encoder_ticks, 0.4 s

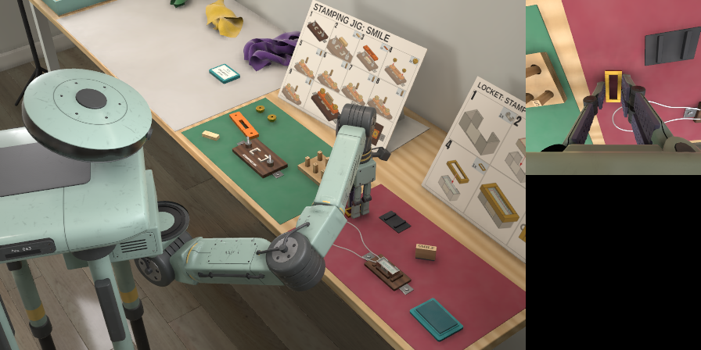R joints 45 109 -68 97 -68 108 44, 690 55 20, 0 0 -100, 26 -97 0, 25. Torso joints 457. Base. Camera 294 -1256 1199, 10 78 -62, 98 -18 -6
2563,3284,1271,3149,1275,3279,2543,25,457,0,0,2048

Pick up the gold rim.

2568,3302,1282,3126,1290,3294,2557,13,457,0,0,2048
